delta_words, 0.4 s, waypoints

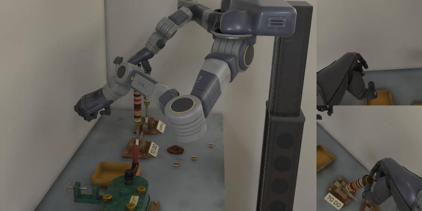R -77 491 1606, 1 100 0, -100 1 -4, 10, tips 17 28 106, 18 64 108, 6 43 72, -10 40 64, -21 39 58. L -211 529 1348, -8 86 50, 99 0 15, 24, tips 16 -19 106, 17 -74 108, 7 -43 74, -10 -40 66, -21 -39 59. Base. Camera 782, 0 34 94, 100 -1 0

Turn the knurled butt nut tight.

R right 0 cw 17 close 10t503523489i505478487m500500495r500500496l501501497 L right 0 open 1t500500500i500499500m500500500r500499499l500500500 B500500500
